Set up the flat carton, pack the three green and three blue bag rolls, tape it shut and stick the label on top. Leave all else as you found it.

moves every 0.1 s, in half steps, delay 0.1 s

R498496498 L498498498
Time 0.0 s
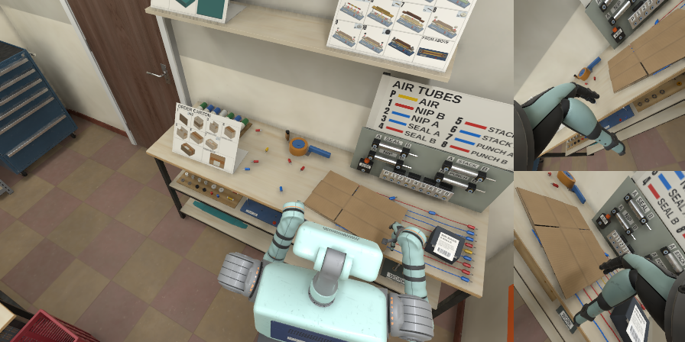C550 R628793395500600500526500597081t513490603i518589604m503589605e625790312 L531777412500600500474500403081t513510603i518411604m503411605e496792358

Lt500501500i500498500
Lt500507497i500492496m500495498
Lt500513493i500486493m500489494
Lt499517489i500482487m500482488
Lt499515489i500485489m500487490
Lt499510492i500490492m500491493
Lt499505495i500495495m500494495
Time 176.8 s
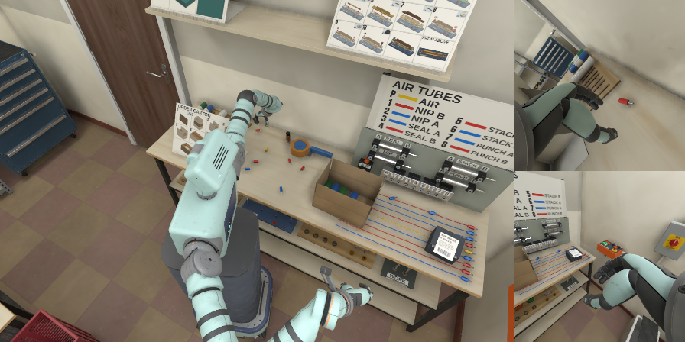C550 R560725323508582557599500485032t513517605i518562606m504562605e475724268 L495805591506600496585493448048t512491604i518431605m504430605e479715530

B489504500
B480508500
B472511500
B464513500
B457516500
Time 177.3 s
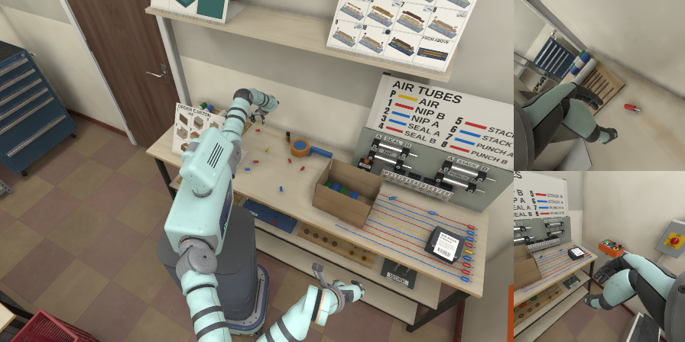C550 R553726327508582557599500486032t513517605i518562606m504562605e467724272 L487805595506600497585493448048t512491604i518431605m504430605e471715534

B451519500
B446520500
B442522500
B440523500
B438524500
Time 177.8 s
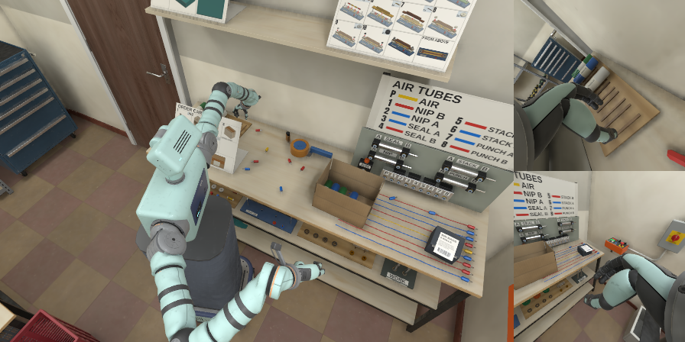C550 R526726342508582557599500486032t513517605i518562606m504562605e441724287 L461805610506600497585493448048t512491604i518431605m504430605e445715549

B437524500
B437523500
B439523500
B443522500
B447520500
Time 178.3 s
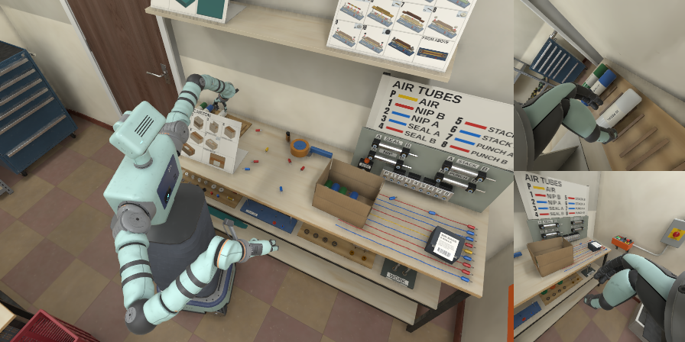C550 R493725361508582557599500485032t513517605i518562606m504562605e409724306 L428805628506600496585493448048t512491604i518431605m504430605e412715567

B452518500
B458516500
B465513500
B473510500
B482507500
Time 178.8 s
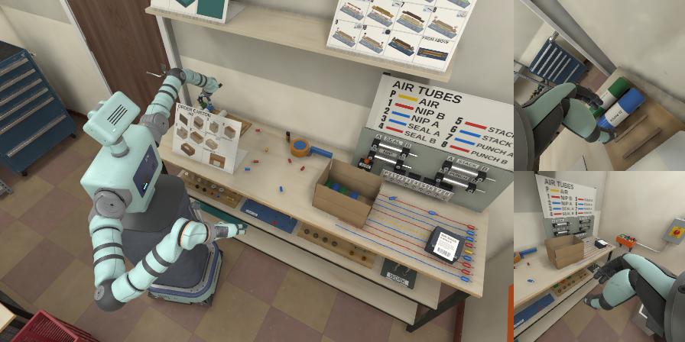C550 R470725373509582557599500485032t513517605i518562606m504562605e385724319 L405805641506600496585493448048t512491604i518431605m504430605e389715580

B490504500
hold
hold
hold
hold
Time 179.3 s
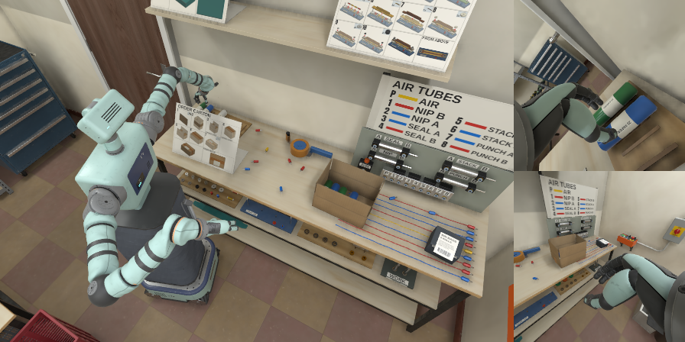C550 R464725377508582557599500485032t513517605i518562606m504562605e380724322 L399805644506600496585493448048t512491604i518431605m504430605e384715583

hold
hold
hold
hold
hold
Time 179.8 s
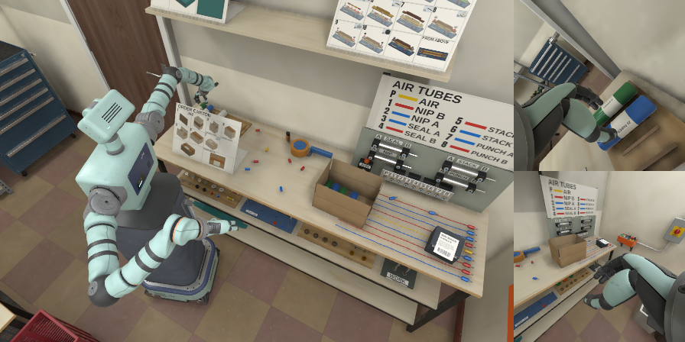C550 R464725377508582557599500485032t513517605i518562606m504562605e380724322 L399805644506600496585493448048t512491604i518431605m504430605e384715583

L501532496
L501566496
L500566498
L500554498
L498544498
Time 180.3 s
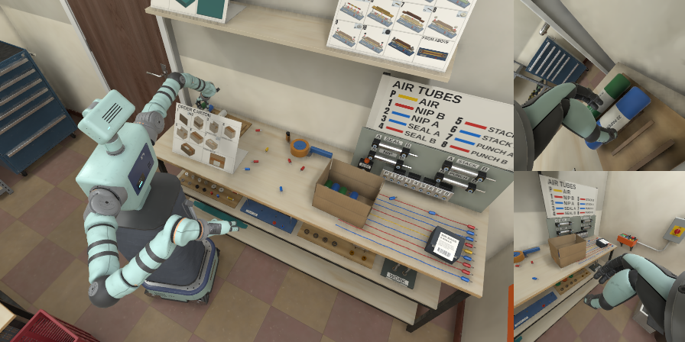C550 R465725376508582557599500485032t513517605i518562606m504562605e380724322 L400815644506600496585493448048t512491604i518431605m504430605e387725584

L496536497
L496520499m500498501
hold
L496504501m499496501
Lm499496501
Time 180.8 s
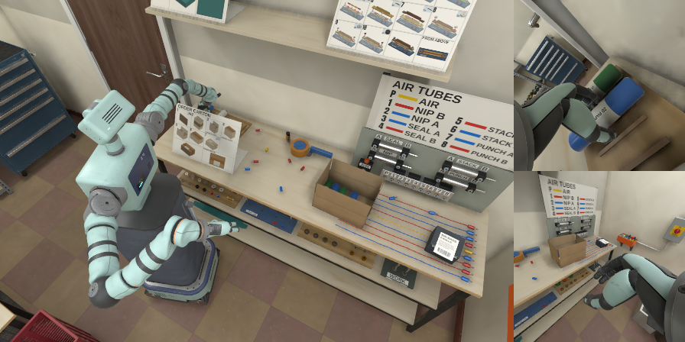C550 R465726376508582557599500485032t513517605i518562606m504562605e380724322 L401824643505600497585494448047t512491604i518431605m504433605e388732583

hold
Lt500497500i500503500m500498500
Lt500491500i500508500m500499500
Lt500498500i500503500m500501500
Lt501490499i500505499m500504499
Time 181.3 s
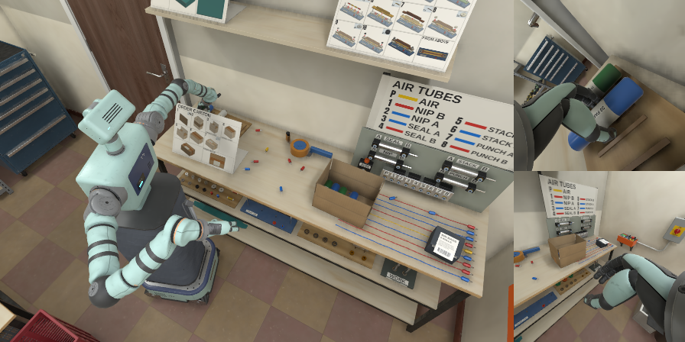C550 R465726376508582557599500485032t513517605i518562606m504562605e380724322 L400825644505600497585494448043t512489604i518433605m503433605e388732583

Lt502477495i499514497m500508498
Lt504463487i499523494m500512497
L498496500t504463485i499524493m501512496
L498484500t504461482i500527491m501517495
L498468500i500528490m501517495
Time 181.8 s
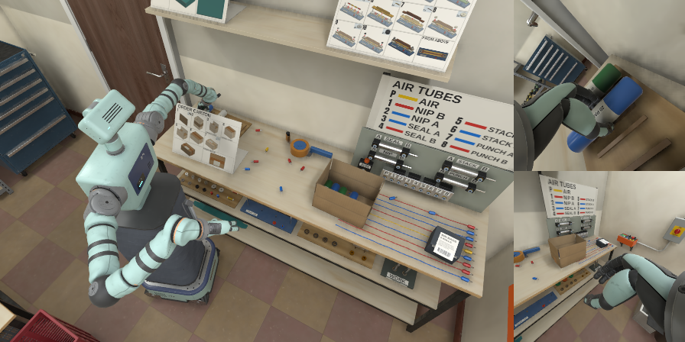C550 R465725376508582557599500485032t513517605i518562606m504562605e380724322 L400825644506600497585493448029t513480604i517438605m503438604e388732583

L498450500m500518495
L496432499t504465483i497525491m500516495
L496422497t505469487i496520494m499513496
L498424498t505475491i497515496m500510497
L498450498t504481494i500512497m500508498
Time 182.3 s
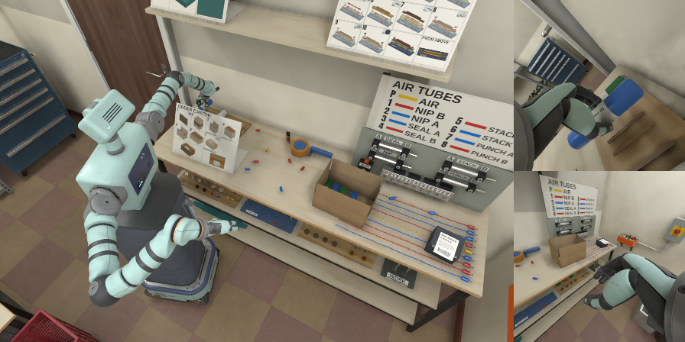C550 R465725377508582557599500485032t513517605i518562606m504562605e380724322 L400811644506600497585493448027t511480604i517440605m504440605e385720584

Lt502485496i500510498m500507498
Lt500488497i500508498m500506498
Lt500489498i500507499m500505499
L498496500t500488497
Lt501480495i500511497m501507498
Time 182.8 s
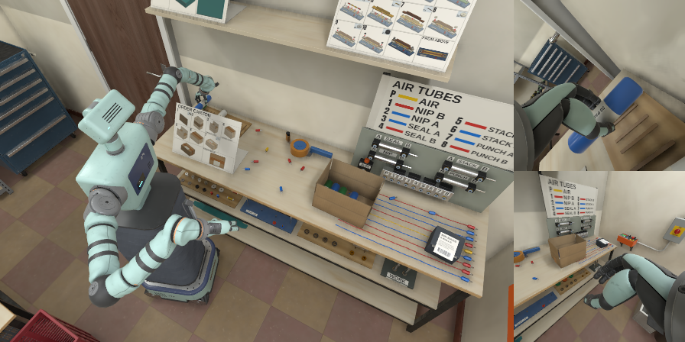C550 R465725377508582557599500485032t513517605i518562606m504562605e380724322 L400805644506600497585493448030t514482604i517439605m503440605e384715583

Lt502473491i500517495m501510497
Lt502470489i499519494m500512496 B501500500
Lt502469489i499520494m500513496 B506498500
Lt502470489i499519494 B514495500
Lt502471490 B522492500
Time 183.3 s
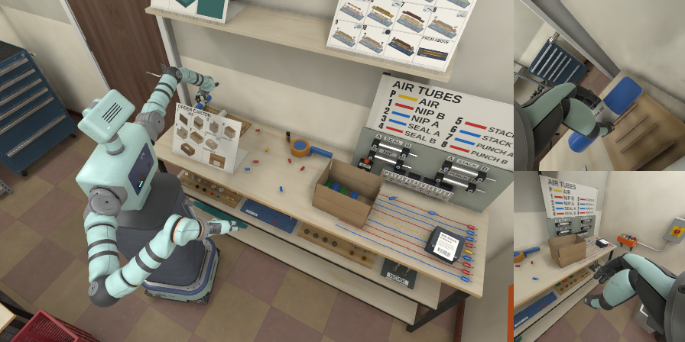C550 R465725376509582557599500485032t513517605i518562606m504562605e381724321 L401806644506600496585493448028t513481604i517440605m503440605e385716583

Lt502474491i500516495m500511496 B530489500
Lt501476493i499514496m500509497 B537487501
Lt501480494i499512497m500508497 B544485501
Lt501482495i499510498m501507498 B550482500
Lt500484496i500509498 B554480500
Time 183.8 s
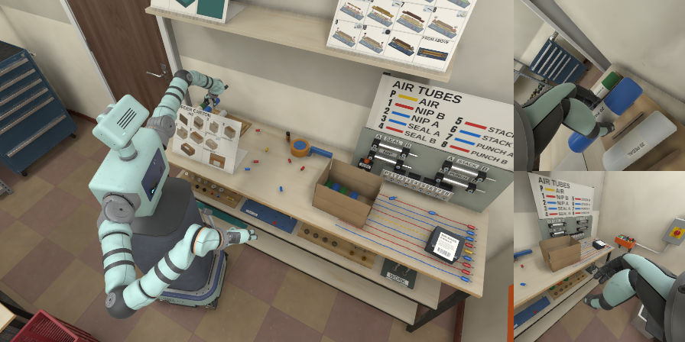C550 R480725368508582557599500486032t513517605i518562606m504562605e398724312 L415805636506600496585493448028t513481604i518441605m503440605e402715574

B558479501
Lt500482495i500511497 B562479501
Lt501480494i500512497m500509497 B563478500
Lt501477493i500513496 B564477500
Lt502475492i499514496m500510497 B564477501
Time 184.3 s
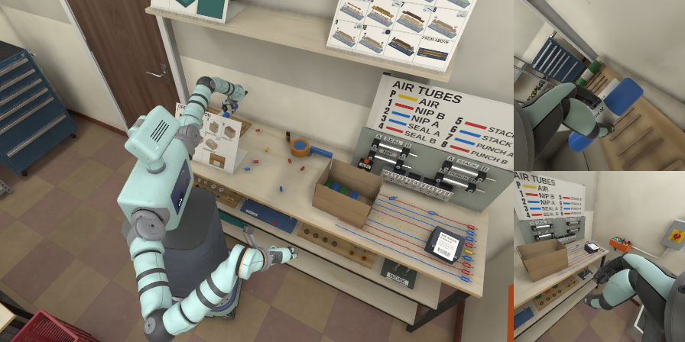C550 R514725351508582557599500486032t513517605i518562606m504562605e429724296 L448805618506600496585493448029t512482604i518440605m504440605e432715557

Lt502474492i499515496 B562478501
Lm500511497 B559479500
B556480500
Lt502476492i500514496 B552482501
Lt502477493i500513497m500509497 B546484501
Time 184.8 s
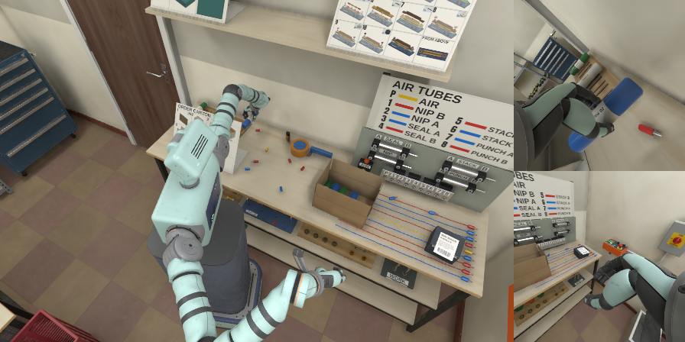C550 R546726334508582557599500486032t513517605i518562606m504562605e461724279 L480805601506600497586493449028t512481604i517441605m503440606e464715540

Lt502479494i500512497 B539486500
Lt502480494i499511497 B532488500
Lt501481495m501508497 B525491500
B518494500
Lt501481495 B509497500
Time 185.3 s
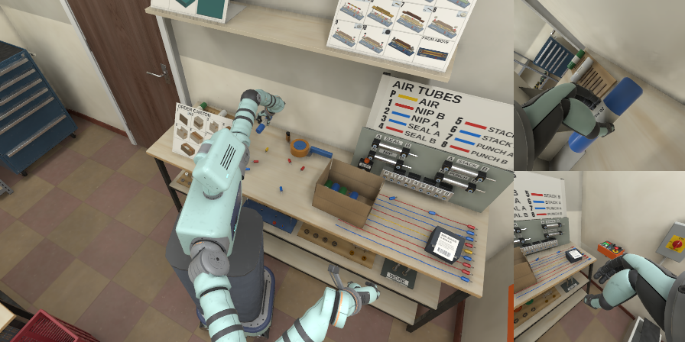C550 R566726324508582557599500486032t513517605i518562606m504562605e481724269 L499805591506600497586493449029t513482604i517440605m503440606e483715530

hold
Lt501479494m500509497
Lt501478493i500512497
Lt502477493i500513497
Lt502476493
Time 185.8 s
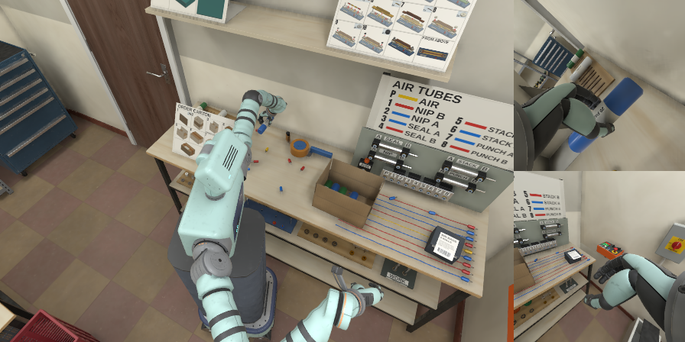C550 R566725323508582557599500486032t513517605i518562606m504562605e483724267 L500805590506600496586493449029t513482604i517440605m504440605e485715529

Lm500510497
hold
Lt501477494
Lt501478494i500512497m500509497
hold
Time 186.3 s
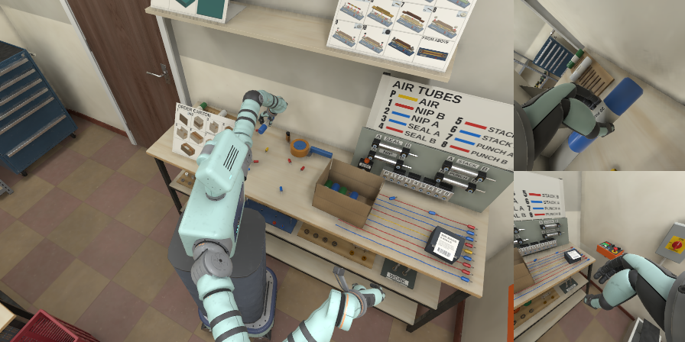C550 R567725323508582557599500486032t513517605i518562606m504562605e483724268 L501805590506600497586493449029t513481604i518440605m503440605e485716529

L521484486492516498500t501480494i500511497
L565464462480542500500t501481495m501508497
L591448447471560500500t501482495i499510497
L597444444468566497500
L598448441468566496500t501480494i499511497m500509497
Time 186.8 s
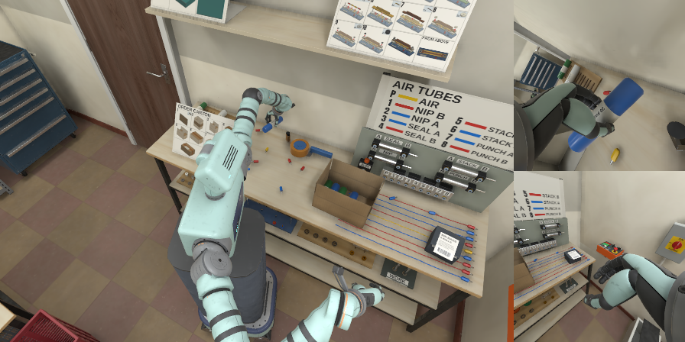C550 R567725323508582557599500486032t513517605i518562606m504562605e483724268 L513799583503598482568485429029t512482604i518440605m504440605e485711528

L595454434473564494500t502477493i500513497m500510497
L592458429477562493500t502474491i500515496m500511496
L591462425481562492500t502473491i500516496
L592464419482562490500
L591466417482560490500
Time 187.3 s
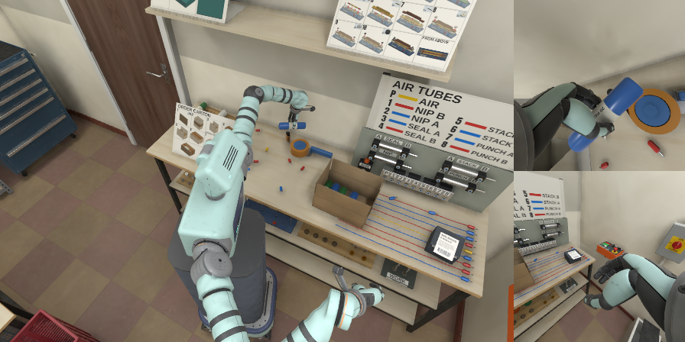C550 R567725323508582557599500486032t513517605i518562606m504562605e483724268 L540788564488592462515463408028t513481604i518440605m503440605e487708527

L589468414486560489500t502475492i499515496
L586472411491560484500t501477493i499513497m500510497
L584474409493560482500t501479494i499512497m500509497
L584474409493558482500t501480494i500511497
L583476407494558478500t501481495
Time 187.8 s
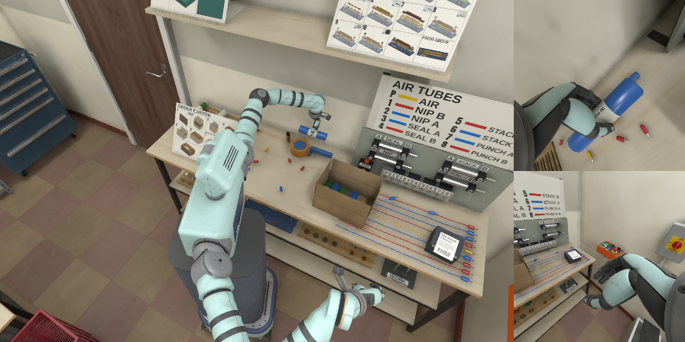C550 R567725323508582557599500486032t513517605i518562606m504562605e483724268 L565780540475589463458455421028t512481604i518440605m503440605e493712526

L579478404499558475500
L577478404503558474500t501482495
L575476403503556474500t501481495i499510498m501508498e538518485
L571464404504554472500t501480494
L566444409508552471500t502478493i499512497m500509497
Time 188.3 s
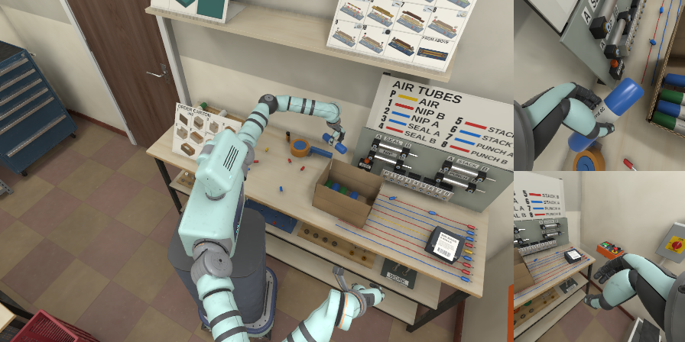C550 R567725323508582557599500486032t513517605i518562606m504562605e483724268 L588775514477595477414469458029t512482604i518440605m503440605e503718524

L559436410510550473500i499513497m500510497
L556436405511550476500t502477493i499514496
L551452400513550478500t502476493i500515496m501511496
L546474395511550484500
L537502391509550494500t502477493i500514496
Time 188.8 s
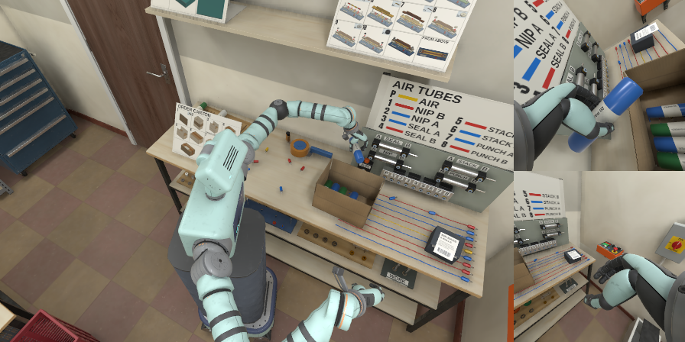C550 R567725323508582557599500486032t513517605i518562606m504562605e483724268 L605760489493600495400493504029t512481604i517440605m503440605e516722517

L525530389508546502500i499513497m500510497
L515548389507542507500t502478494i499512497
L508558393506542511500t502479494m500509497
L502566419504532511500
L497578463t501480494i500512497
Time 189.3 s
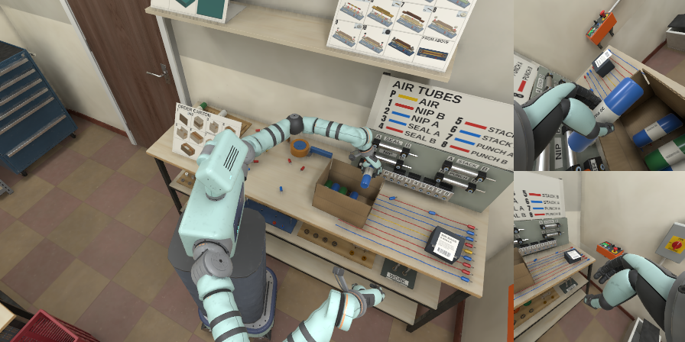C550 R567726323508582557599500486032t513517605i518562606m504562605e483724268 L613768461491599505410490543029t513481604i518440605m504440605e532731501

L495586493500502500500
L497588504
L497588505
L498588502
L498588500
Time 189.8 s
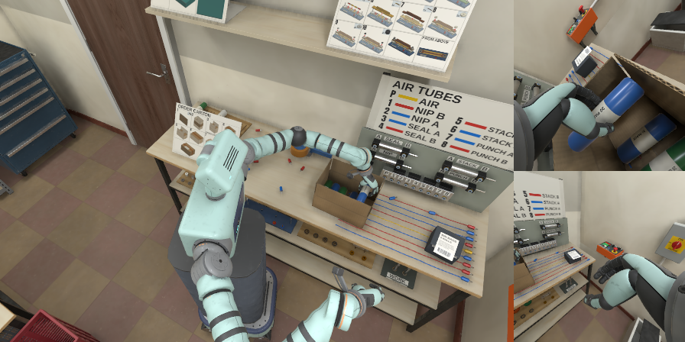C550 R567725323508582557599500486032t513517605i518562606m504562605e483724267 L613795454488599508416486552029t513482604i518440605m504440605e534743496

L498588500
L498582502t502479494i499512497
L498570502
L497556504
L498538502
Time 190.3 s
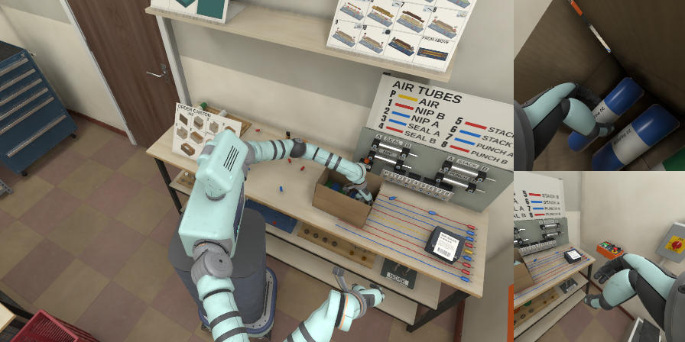C550 R567726323508582557599500486032t513517605i518562606m504562605e483724268 L613819453488599507416485552029t513482604i518440605m504440605e533755490

L498522500
L498508502
hold
hold
hold
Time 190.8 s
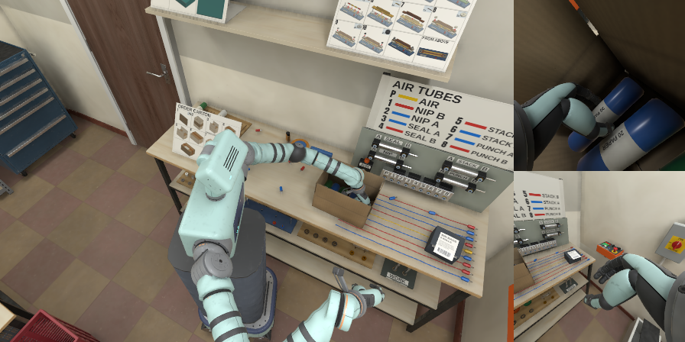C550 R567726323508582557599500486032t513517605i518562606m504562605e483724268 L613826454488599507416486552029t513482604i518440605m504440605e533759487

hold
hold
L496492499
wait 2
L498496502
hold
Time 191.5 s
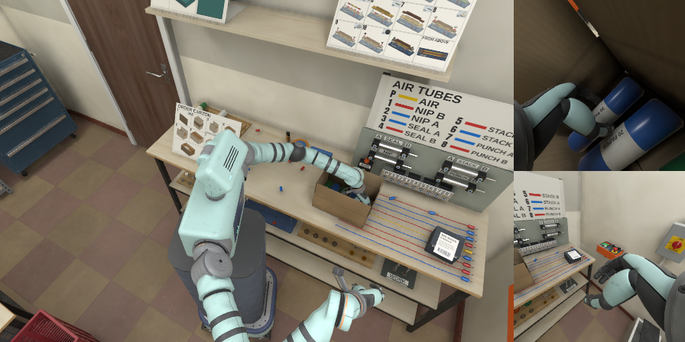C550 R567725323508582557599500486032t513517605i518562606m504562605e483724268 L613825454488599508416486552029t513482604i518440605m504440605e533758488

hold
Lt501484496i500509498m500507498
Lt500494499i500503499m500503499
Lt500501500i500499500m500499500
Lt500501500i500499500m500499500
Lt500501500i500498500m500498500
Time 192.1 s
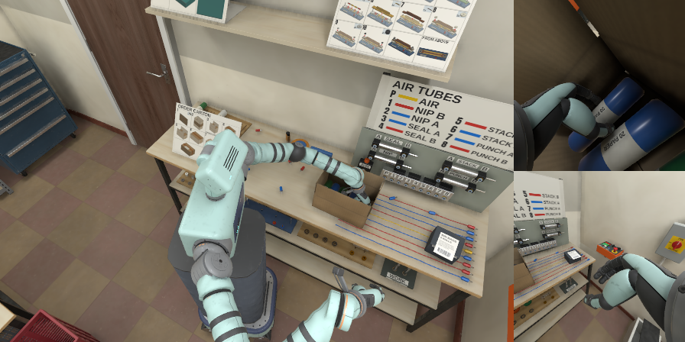C550 R567725323508582557599500486032t513517605i518562606m504562605e483724268 L613825454488599508416486552030t513483604i518440605m504439605e533758488

Lt500501500i500498500m500498500
Lt500505500i500495500m500495500
Lt500508500i499492500m500492500
Lm500494500
Lt500504500i500497500
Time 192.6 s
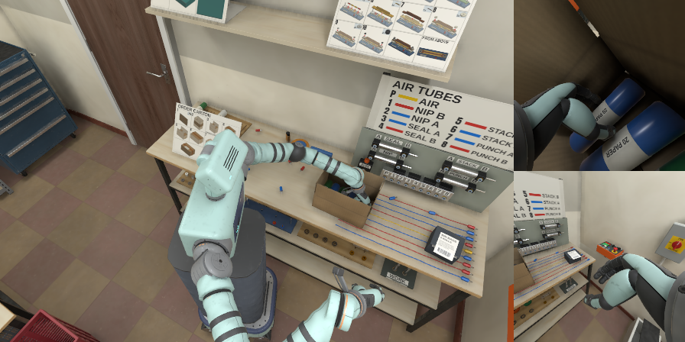C550 R567725323508582557599500486032t513517605i518562606m504562605e483724268 L613825454488599508416486552042t512488605i518434605m504434606e533758488

Lt500501500m500497499
Lt500499500i500501500
L498492500
L498472500
L498446500m499498500e504472519
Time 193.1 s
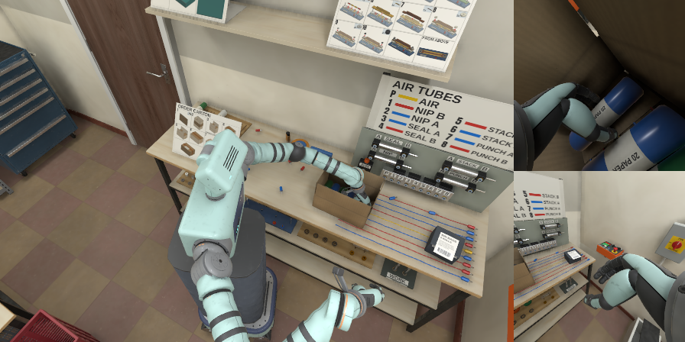C550 R567725323508582557599500486032t513517605i518562606m504562605e483724268 L612825454488599507416486552048t512492605i518430605m504431605e533758488

L498412502e505454527
L498384502e504444529
L498372500e505440526
L496372501e506440520
L490374508500496502500e502438521
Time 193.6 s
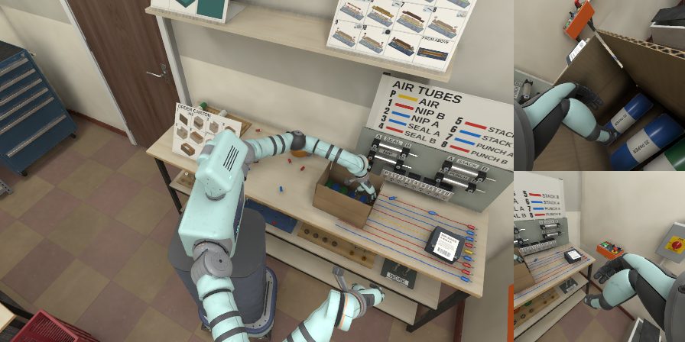C550 R567725323508582557599500486032t513517605i518562606m504562605e483724268 L613800454489599507415487552048t512491605i518431605m503430605e533746496

L481382521500488502500m501501500
L457414552502470502500
L434446582503452505500
L423466596501442506500
L421474598499438506500
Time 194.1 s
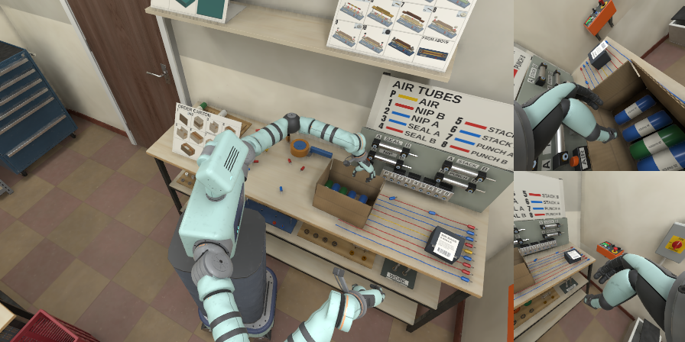C550 R567726323508582557599500486032t513517605i518562606m504562605e483724267 L604775464486599506406485531048t512491605i518431605m504430605e525730509

L420482600496438507500
L420486600494438507500
L419492598495436505500
L418498600493434505500
L416504601491434506500
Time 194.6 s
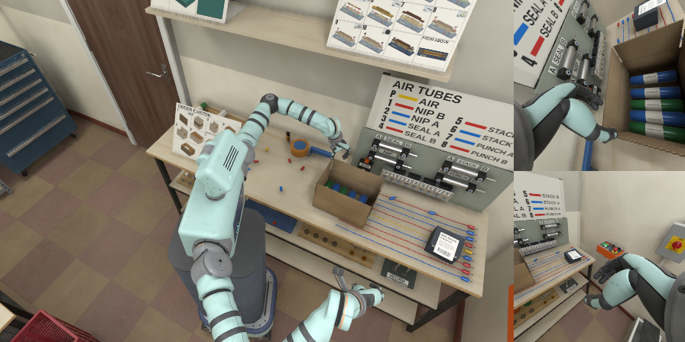C550 R567725323508582557599500486032t513517605i518562606m504562605e483724268 L585770488483598493404482480048t512491605i518431605m504430605e502715524

L416508601491434506500
L416510601491432504500
L416512599491434504500
L419514598493434503500
L419516598495434503500
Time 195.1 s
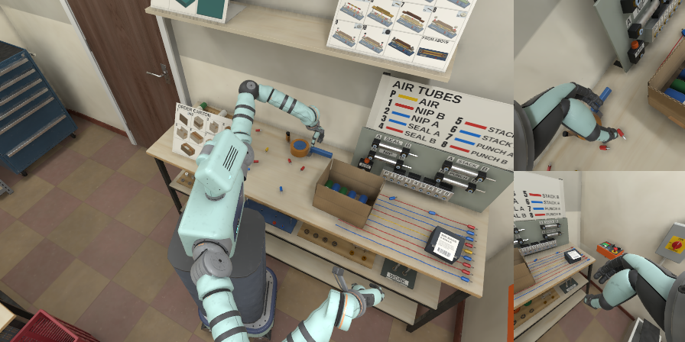C550 R567725323508582557599500486032t513517605i518562606m504562605e483724268 L560773518491596473440474425048t512491605i518431605m504430605e481698525

L419518596497434504500
L419520594497434504500e477482491
L418526591499436504500e484492497
L420530592501436504500
L422532592505438507500
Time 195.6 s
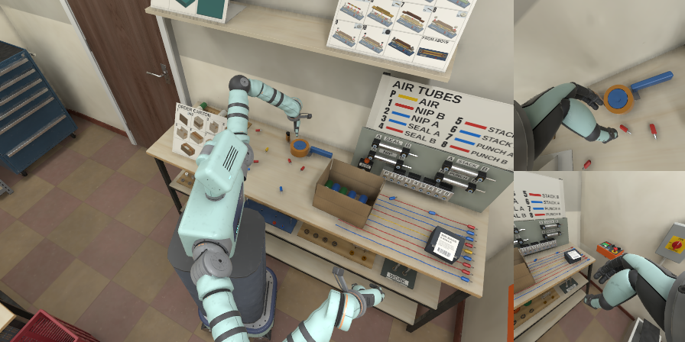C550 R567725323508582557599500486032t513517605i518562606m504562605e483724268 L539780545509595469497469405048t512491605i518431605m504430605e472691522

L423536588507440507500
L425540587506440509500
L425544587508442512500
L428550583509444514500
L430554582512446519500
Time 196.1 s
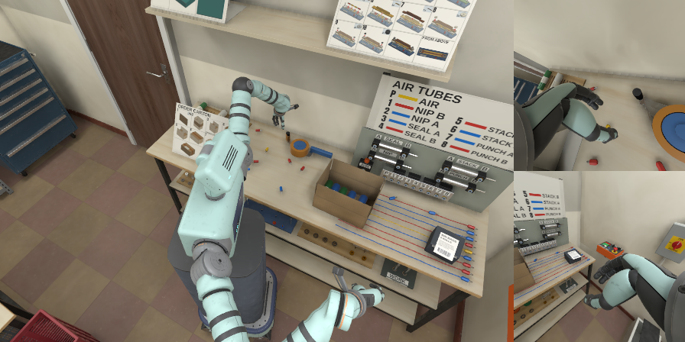C550 R567725323508582557599500486032t513517605i518562606m504562605e483724268 L518791570517597481553475419048t512491605i518431605m504430605e476696524

L430558582514448521500
L436556573512454519500
L461534543510474512500
L487510512505492505500
hold
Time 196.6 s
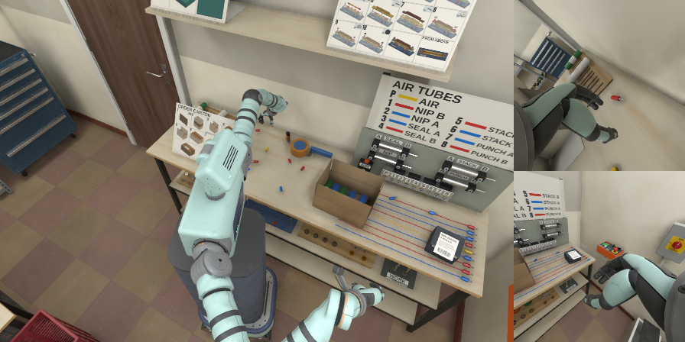C550 R567725323508582557599500486032t513517605i518562606m504562605e483724268 L501805591507600496585492447048t512491605i518431605m504430605e485715529

hold
hold
hold
L500500500
hold
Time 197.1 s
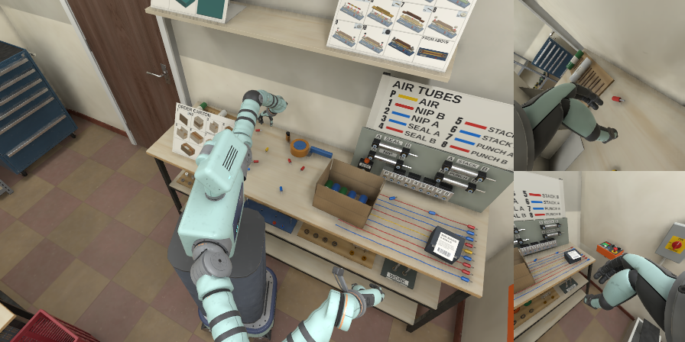C550 R567725323508582557599500486032t513517605i518562606m504562605e483724268 L501805590506600497585493448048t512491605i518431605m504430605e485715529

hold
hold
hold
B496501500
L498498500 B489504500
B481507500
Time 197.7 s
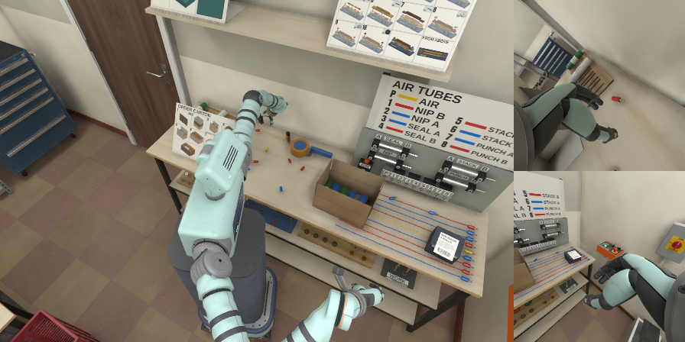C550 R567726323508582557599500486032t513517605i518562606m504562605e482724268 L501805591506600497585493448048t512491605i518431605m504430605e485716529

B474510500
B467512500
B460514500
B454516500
B449518500
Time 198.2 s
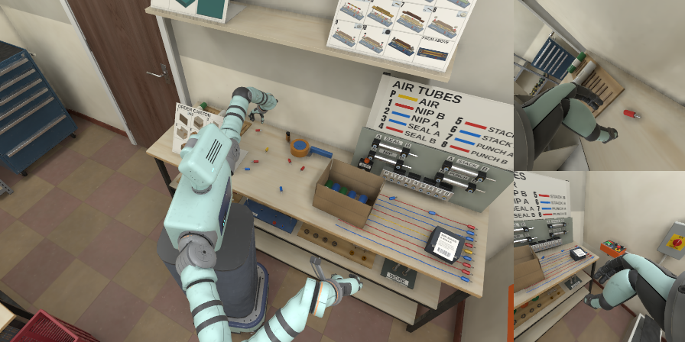C550 R552725331508582557599500486032t513517605i518562606m504562605e467724276 L486805599506600497585493448048t512491605i518431605m504430605e470715537

B445520500
B441522500
B438523500
B436523500
B435523500
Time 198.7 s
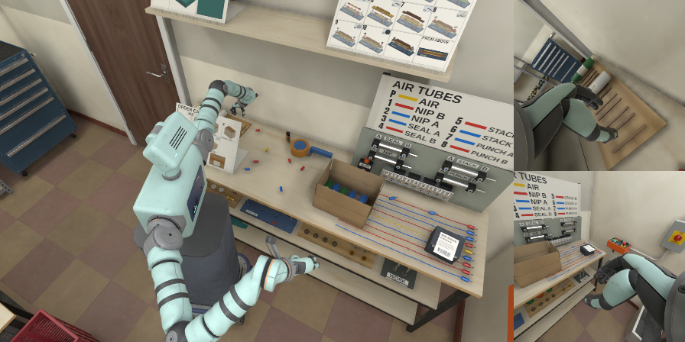C550 R522725347508582557599500486032t513517605i518562606m504562605e438724292 L456805615506600497585493448048t512491605i518431605m504430605e440716553

B436523500
B437523500
B438522500
B441521500
B445520500
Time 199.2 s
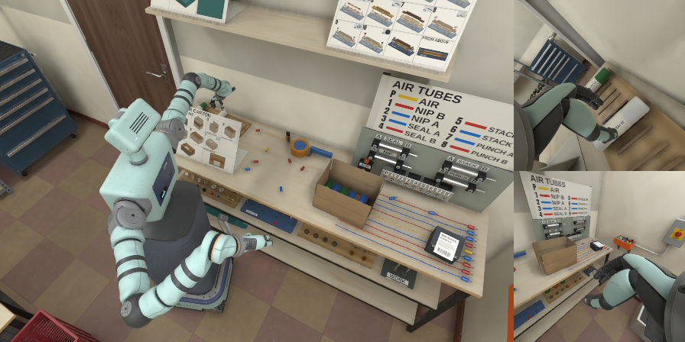C550 R488725365508582557599500486032t513517605i518562606m504562605e405724310 L423805633506600497585493448048t512491605i518431605m504430605e407716571

B450518500
B455516500
B461514500
B468512500
B475509500
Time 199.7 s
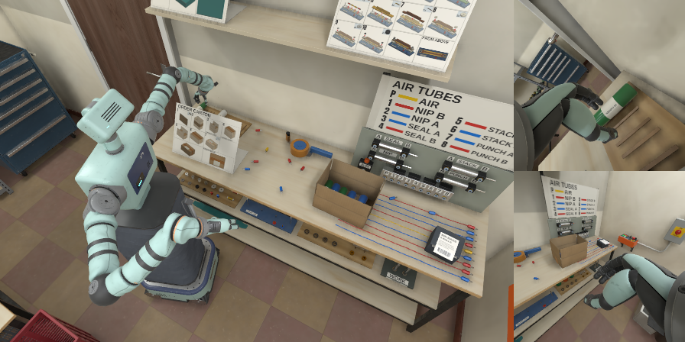C550 R462725379508582557599500486032t513517605i518562606m504562605e379724323 L397805646506600496585493448048t512491605i518431605m504430605e382716584

B482506500
B490504500
hold
hold
L498532498 B500500500
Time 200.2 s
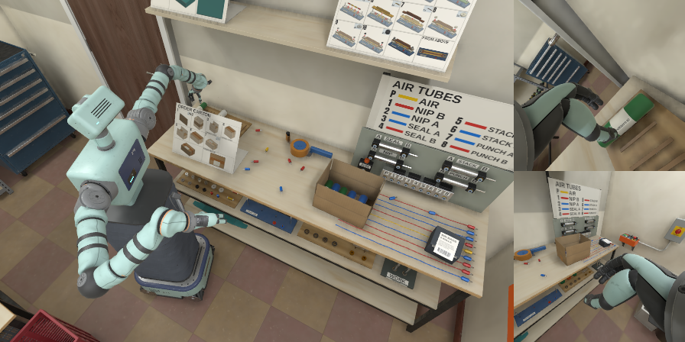C550 R454725383508582557599500486032t513517605i518562606m504562605e371724327 L389805651506600496585493448048t512491605i518431605m504430605e374716589

L489566502
L487566505
L489554502
L496546499
L498536498
